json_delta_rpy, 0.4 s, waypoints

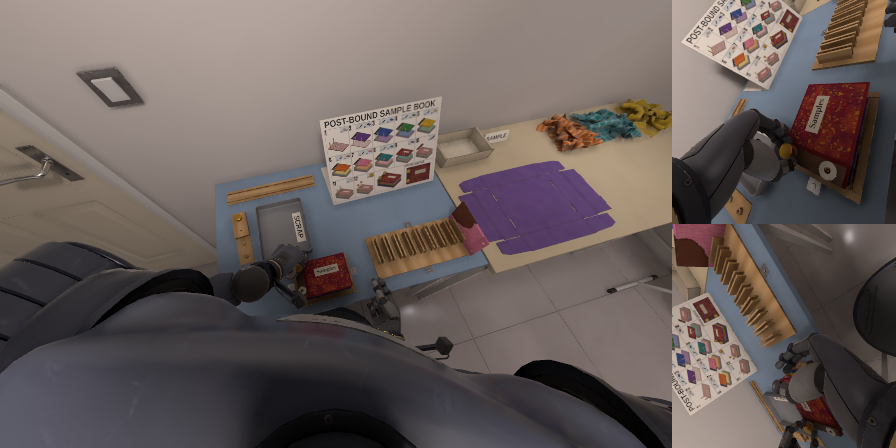R 263 -61 125, 82 58 3, 26 -33 -91, 16, tips 15 32 125, 24 62 125, 7 63 126, -9 40 66, -21 39 59. L 266 170 77, 0 0 -100, -97 23 0, 18, tips 16 -30 124, 23 -63 126, 6 -62 125, -10 -40 59, -21 -39 53. Base. Head 13 63. Camera 111 16 735, 44 10 -89, 23 -97 0

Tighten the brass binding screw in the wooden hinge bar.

{"right": {"position": {"x": 0.1, "y": -0.6, "z": 0.0}, "thumb": {"thumb_x": -0.1, "thumb_y": 0.1, "thumb_z": 0.0}, "index": {"index_x": -0.1, "index_y": -0.4, "index_z": 0.0}, "middle": {"middle_x": -0.3, "middle_y": -0.2, "middle_z": -0.1}, "ring": {"ring_x": 0.0, "ring_y": 0.0, "ring_z": 0.1}, "little": {"little_x": 0.2, "little_y": 0.0, "little_z": -0.2}}, "left": {"position": {"x": -0.5, "y": -0.8, "z": -0.3}, "rotation": {"roll": -0.7, "pitch": 0.2, "yaw": -45.6}, "grip": 0.03, "thumb": {"thumb_x": 0.4, "thumb_y": -8.9, "thumb_z": -2.0}, "index": {"index_x": -0.1, "index_y": 4.3, "index_z": -1.0}, "middle": {"middle_x": 0.0, "middle_y": 3.9, "middle_z": -1.0}, "ring": {"ring_x": -0.6, "ring_y": -0.9, "ring_z": -1.8}, "little": {"little_x": 0.0, "little_y": -1.0, "little_z": -1.7}}}
